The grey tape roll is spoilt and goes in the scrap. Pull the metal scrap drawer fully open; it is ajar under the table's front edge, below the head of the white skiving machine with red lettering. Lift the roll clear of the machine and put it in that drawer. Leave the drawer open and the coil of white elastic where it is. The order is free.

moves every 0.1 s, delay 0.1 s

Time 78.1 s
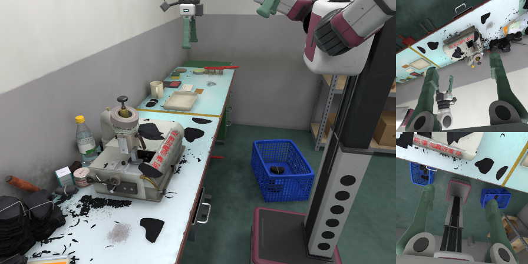C530 R491549489500600500520500598100e545504515 L540518423458590513463496407100e584496368

hold
R500503500 L500503500e500503500
R500510500e500510500 L500510500e500510500
R500518500e501514499 L500517500e500518500
R500520500e501518499 L500520500e500521500
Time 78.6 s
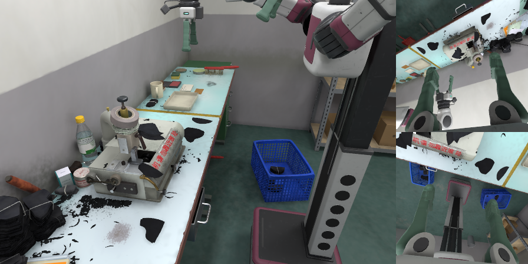C530 R491553489500600500520500598100e545507515 L540521423458590513463496407100e584498368

R500518500e500520500 L500519500e502519501
R500512500e500514500 L500513500e502513501
L501504500
hold
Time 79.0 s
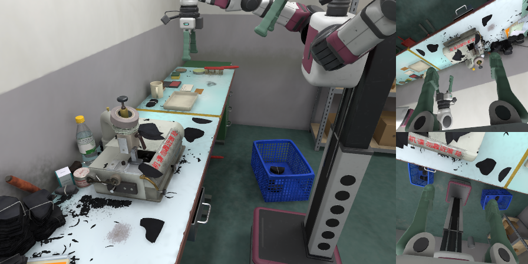C530 R491560488500600500520500598100e545514515 L540528423458590513463496407100e584506368

hold
hold
R500501500
L497504501500499500460
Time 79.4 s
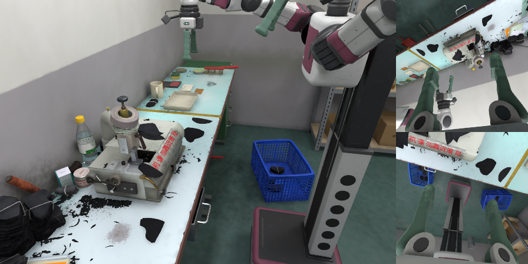C530 R491559489500600500520500598100e545515515 L540528423458590513463496407100e584506368

L493514502501496500460
L487526504503492500460
L481538505505489499500
L478545504506486499460e464532495
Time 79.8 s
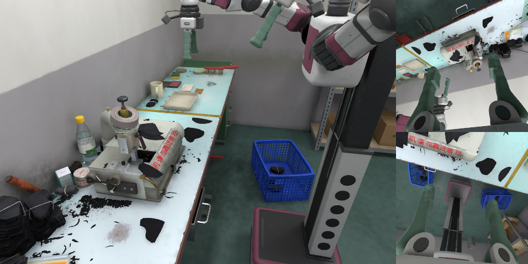C530 R491559489500600500520500598100e545515515 L536537425458590512471499404090e580509367

L477548504507485500460e480523497
L479549504507486499460e492518497
L483549503508486499462e485532496
L485549503509485499500e480547497
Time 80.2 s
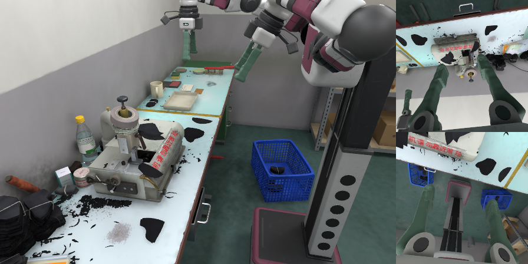C530 R491559489500600500520500598100e545515515 L525561426457589512496512401050e567525365

Re501497499 L484550502509485499500
L484551500509485499500
L488551498509484499500
L491550497509484498500
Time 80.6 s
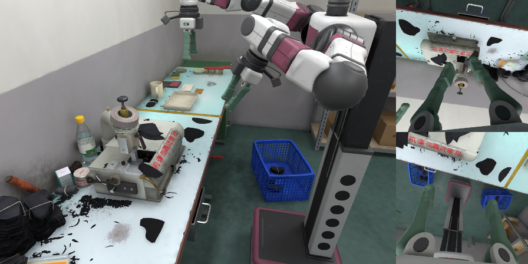C530 R491560489500600500520500598100e545514515 L519581427455588515516524404030e563543364

L493548497509484498500
L495548495509484498500
L496549494508484498500
L497549493508484497500
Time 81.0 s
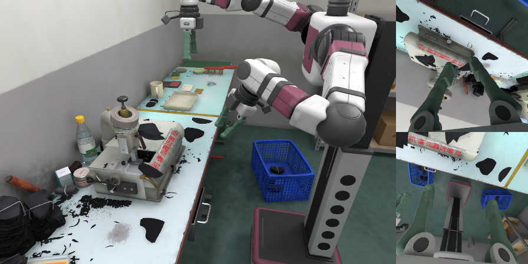C530 R491559489500600500520500598100e545514515 L516606425454587516542537417030e572569367

L498550492508484497500
L499550491508484497500
L501550492507484497500
L501550493507484498500
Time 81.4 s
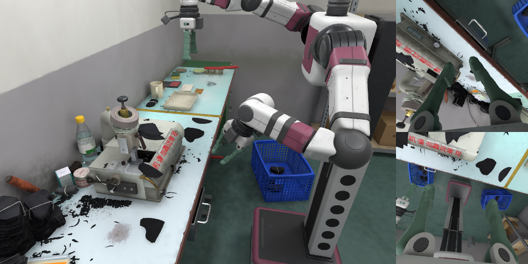C530 R491559489500600500520500598100e545514515 L515626422455588516560543433030e582582371

L500550493508484498500
L500550494508483498500
L501550496507483499500
L501550497507484500500
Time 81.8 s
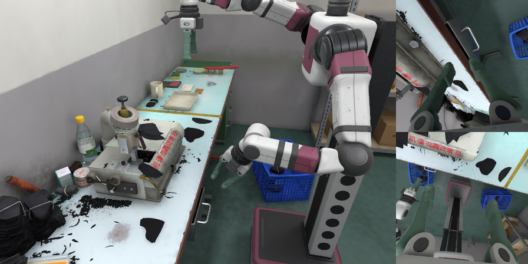C530 R491559489500600500520500598100e545514514 L515649419454587515576548456030e592595381

L501549499506484500500
L500544500504486500500
L500532501503490500500
L501520501502493500500
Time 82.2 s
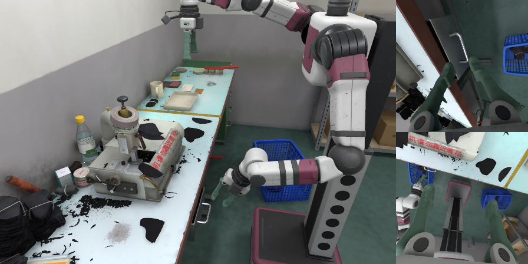C530 R491559489500600500520500598100e545514514 L515671419451586511584550480030e597605395

L501509501
hold
hold
hold
hold
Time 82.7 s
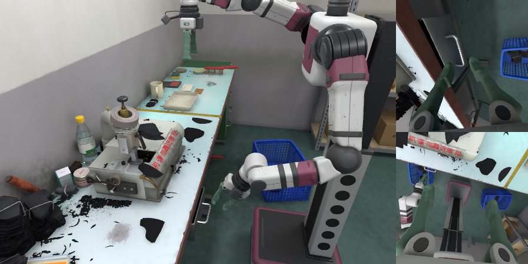C530 R491559489500600500520500598100e545514514 L516673419451586510585550483030e597606396

L495509502
L490518503
L487523504
L486525505
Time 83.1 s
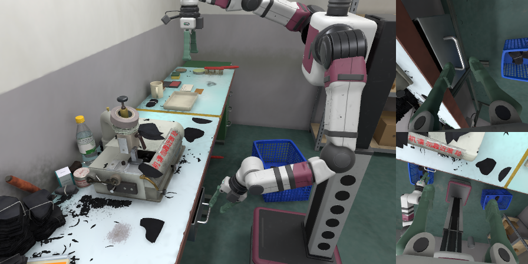C530 R491559489500600500520500598100e545514514 L513679420451586510585550482030e594607399

L487523504
L490519503
L492516502
L493514501
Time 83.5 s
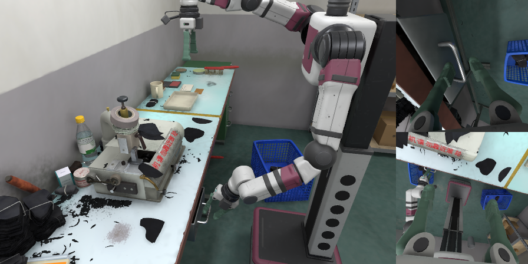C530 R491559489500600500520500598100e545514514 L507689422451586511585550482030e584609406

L496508500
hold
hold
L500499500500500500470
hold
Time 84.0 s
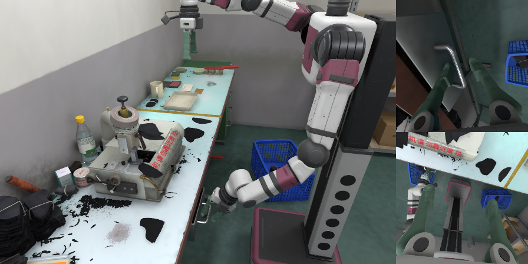C530 R491559489500600500520500598100e545514514 L506691422451586510585550482030e581609407

hold
hold
hold
hold
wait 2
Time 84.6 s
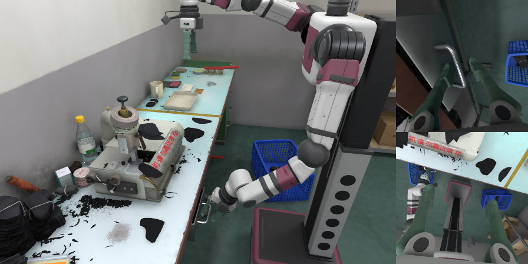C530 R491559489500600500520500598100e545514514 L506691422451586510585550482028e581609407

hold
hold
hold
hold
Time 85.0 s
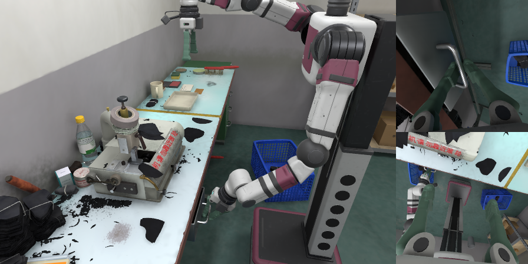C530 R491560489500600500521500598100e545514515 L505691422450586510584551483003e581609407

hold
L504502500
hold
hold
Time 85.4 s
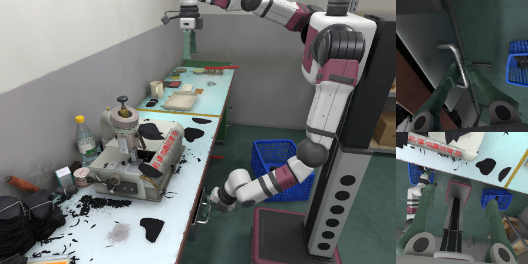C530 R491559489500600500520500598100e545514515 L505691422450586510584551483002e581609407

hold
hold
L514502498
L524502496
L533502494
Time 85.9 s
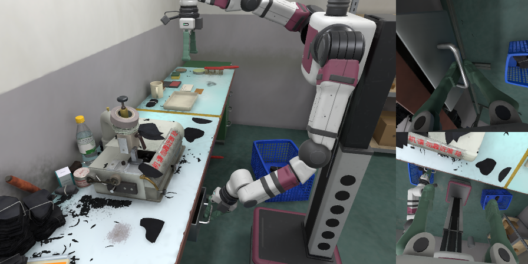C530 R491560489500600500520500598100e545514514 L508691421450586510584551483002e583609407

L538502493
L540502492
L538502493
L532502494
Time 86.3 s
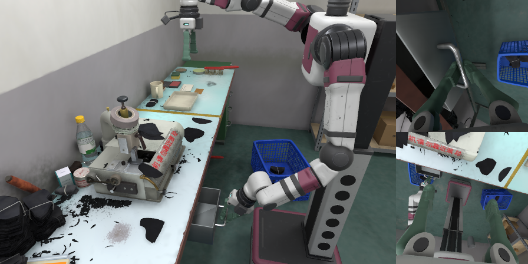C530 R491560489500600500520500598100e545514514 L524691418450586510584551483002e600609403

L526502495
L522502496
L520502496
L519502496
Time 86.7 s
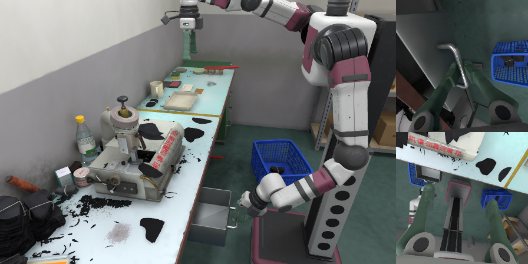C530 R491560489500600500520500598100e545514514 L532691416450586510584551483002e606608402

L517502497
L512502498
hold
hold
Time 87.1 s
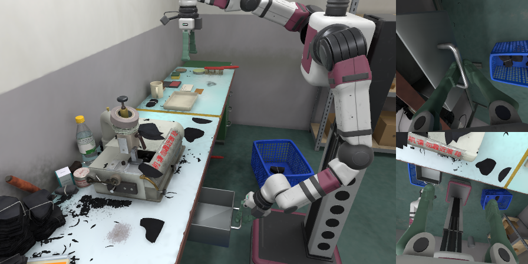C530 R490560489500600500521500598100e545514515 L534691416449586510584552483002e609607402

hold
Re499504501 L509502498499501498524
L507502499
hold
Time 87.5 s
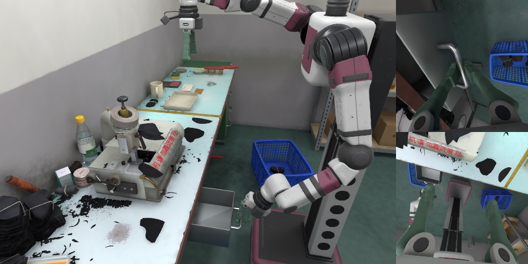C530 R491560489500600500520500598100e545515515 L534691416450586510584551483002e609607402

hold
hold
L501500500
L499500501500500500500
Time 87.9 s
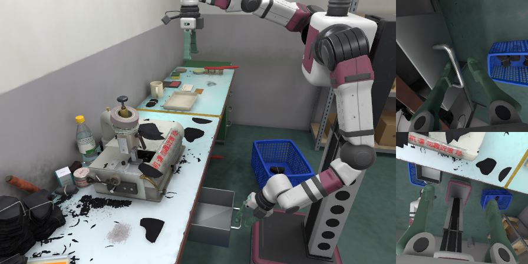C530 R491559488500600500520500598100e545515515 L536691415451587510585550482030e610607402

Re502495499 L498500501
hold
hold
hold
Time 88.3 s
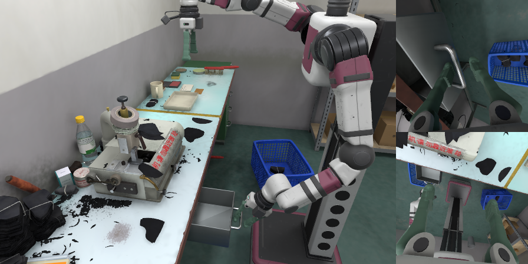C530 R491559489500600500521500598100e545514514 L535691416451587510585550483030e609607402

hold
hold
L507490498
L512478497
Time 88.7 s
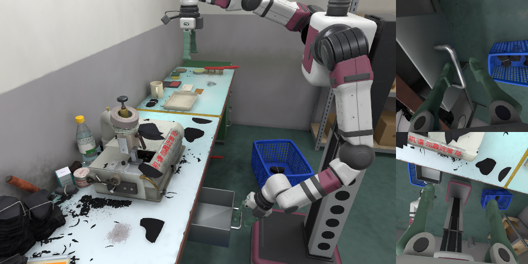C530 R491560489500600500521500598100e545514514 L536690415451587510585550482030e611606401

L511468498503498499500
L506461499506495498540
L496455500508493497540
L486453501509491497540
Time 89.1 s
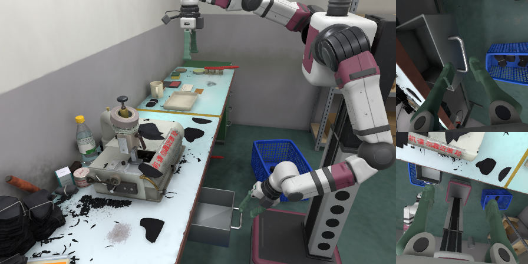C530 R492559489500600500520500598100e545514514 L539673415452587513587549492031e617599391

L478454502509490496540
L472456503509490496540
L468457504508491497540
L467459504507491497540
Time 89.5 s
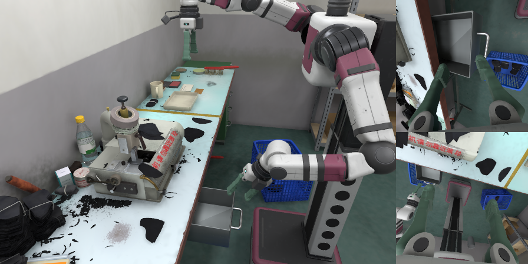C530 R491559489500600500520500598100e545514515 L529655415455588517589544509059e609594382

L466460504507490497537
L466461504507490498500
L466461504506490498500
L466461504506490498500
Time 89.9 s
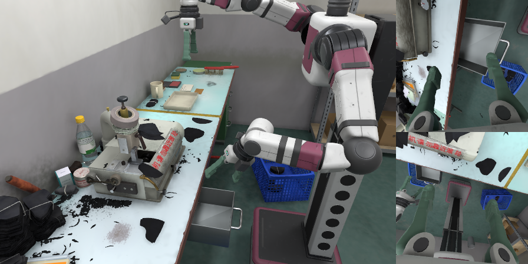C530 R491559489500600500520500598100e545514515 L512635417456588519588538529099e586587373

L467460503506490497500
L467460504506490497500
L467460504506490498500
L467460504506490498500
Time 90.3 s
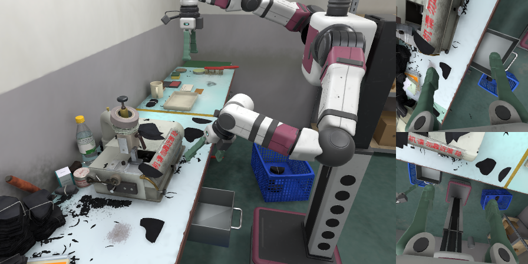C530 R491559489500600500520500598100e545514515 L497617419457588521584531546100e569580373

L468460504505489498500
L468460505505489498500
L466461506506489497500
L465462507506489497500
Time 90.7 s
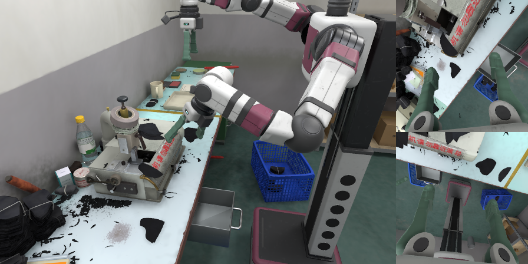C530 R491559489500600500520500598100e545514515 L485602420457588521577524560100e557575377

L464464509506489497500
L462466511507489497500
L460470513507489497500
L458474515507489498500
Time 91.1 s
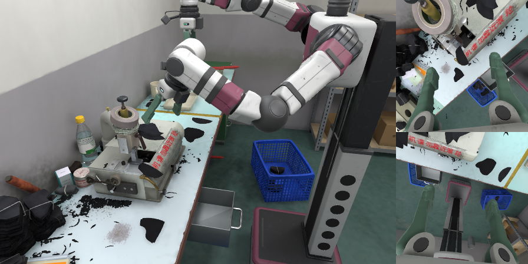C530 R491559489500600500520500598100e545514515 L466584426459588524565510575100e536566392

L458480517506489498500
L460486518505490499500
L469493515504493500500
L479498510502496501500
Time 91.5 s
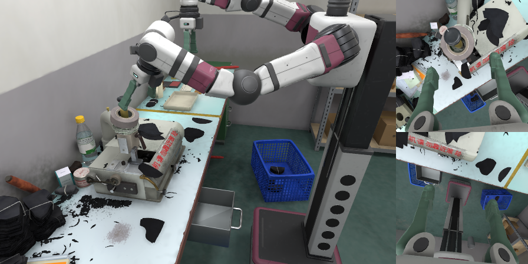C530 R491559489500600500520500598100e545514515 L449578433459587526555501584100e525555406

L489499504
L497500500500499502500
L500500499500499501500
hold
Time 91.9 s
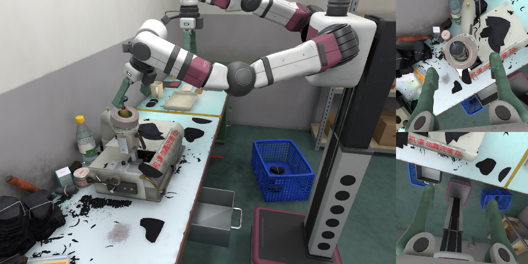C530 R491559489500600500520500598100e545515515 L447578434457587526553501585100e524554408

hold
L494511503
L488521506499500500500
L486524508
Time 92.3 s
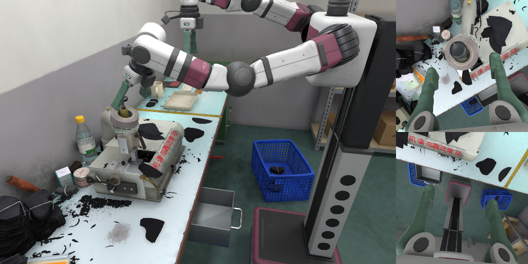C530 R491559489500600500520500598100e545515515 L445581435457587525553501585100e523554409

L486523507499500501500
L489521506
L492518505
L494516503
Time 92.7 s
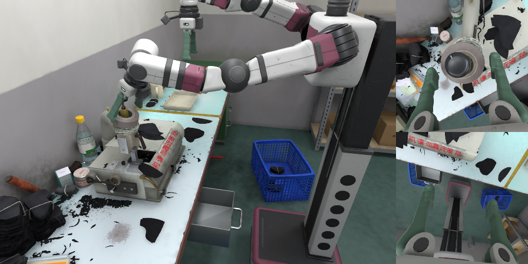C530 R491560489500600500520500598100e545515515 L439591438457587525553502585100e522554415

L495514502
L497508502
hold
L500500500
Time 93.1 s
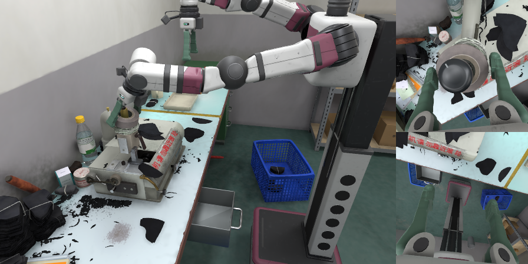C530 R491559489500600500520500598100e545515515 L437596439457587525553502585100e521553418

L500500500500500500460
L500500500500500500460
L500500500500500500460
hold
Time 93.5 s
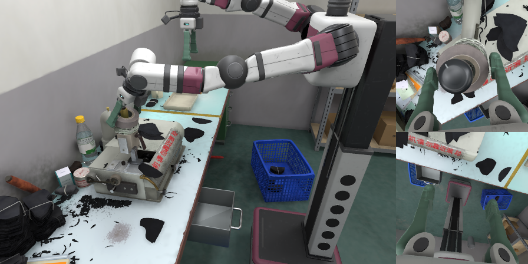C530 R491559489500600500520500598100e545515515 L437596439457587524553502585100e521552418

L500499500500500500460
L500499500500500500490
L500499500500500500490
L501500500500500500490
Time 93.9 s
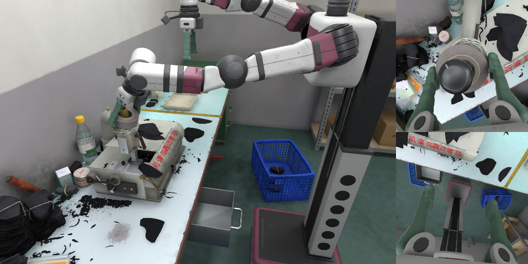C530 R491559489500600500520500598100e545515515 L437596439457587525553502585093e521552418

hold
hold
L500499500
hold
hold
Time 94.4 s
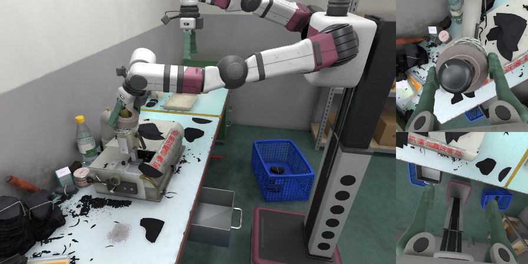C530 R491559489500600500520500598100e545515515 L437596439457587525553502585093e521552418

hold
hold
L499489501
L498478502
L500472502
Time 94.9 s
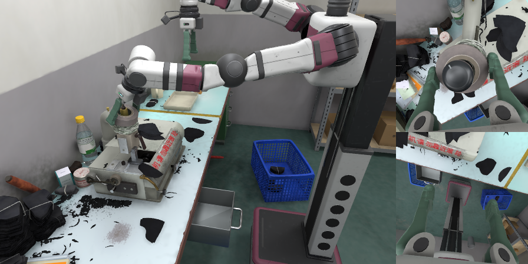C530 R491560489500600500520500598100e545515515 L437591439457587525553502585093e520549419

L502469501
L504466499
L505467498
L505471498
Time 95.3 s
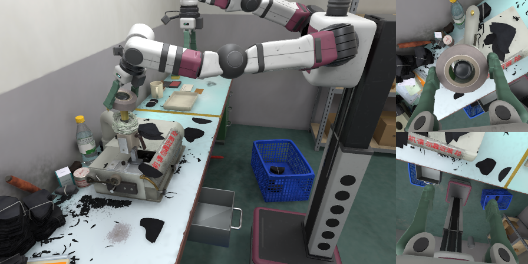C530 R491559489500600500520500598100e545515515 L438577439457587524553502585093e520544417

L504478498
L502488499
L501496500
hold
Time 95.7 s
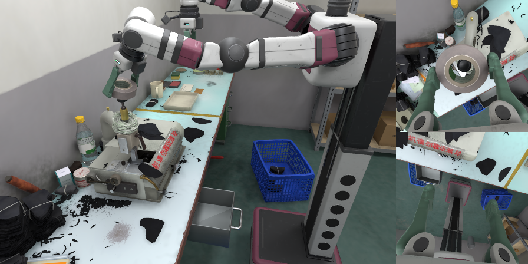C530 R491559489500600500520500598100e545515515 L439571439457587525553502585093e520541417

hold
L512497497500501500500
L525496494500502499500
L537500490500504499500
